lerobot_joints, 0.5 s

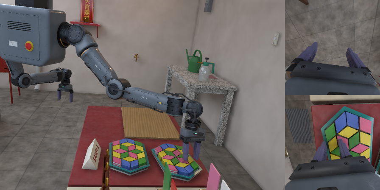R joints -19 45 103 47 -14 -86 -119, -115 -890 808, -17 -11 -98, -56 83 0, 40. L joints 13 -3 -13 81 1 -94 12, 497 138 684, 0 0 -100, 0 100 0, 94. Torso joints 381. Base. Camera -1051 -904 1340, 92 25 -30, 29 -95 11
{"right_j1.pos": -19.2, "right_j2.pos": 45.2, "right_j3.pos": 103.1, "right_j4.pos": 46.5, "right_j5.pos": -13.8, "right_j6.pos": -85.9, "right_j7.pos": -118.9, "right_grip.pos": 42, "left_j1.pos": 12.8, "left_j2.pos": -3.0, "left_j3.pos": -13.2, "left_j4.pos": 80.5, "left_j5.pos": 1.4, "left_j6.pos": -93.6, "left_j7.pos": 12.1, "left_grip.pos": 100, "t1.pos": 381.0, "forward.pos": 0.0, "left.pos": 0.0, "turn_left.pos": 0.0}

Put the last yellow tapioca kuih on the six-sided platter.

{"right_j1.pos": -16.1, "right_j2.pos": 40.1, "right_j3.pos": 102.3, "right_j4.pos": 58.0, "right_j5.pos": -16.0, "right_j6.pos": -92.0, "right_j7.pos": -118.0, "right_grip.pos": 42, "left_j1.pos": 12.8, "left_j2.pos": -2.9, "left_j3.pos": -13.1, "left_j4.pos": 80.5, "left_j5.pos": 1.4, "left_j6.pos": -93.7, "left_j7.pos": 12.1, "left_grip.pos": 100, "t1.pos": 380.9, "forward.pos": 0.0, "left.pos": 0.0, "turn_left.pos": 0.0}
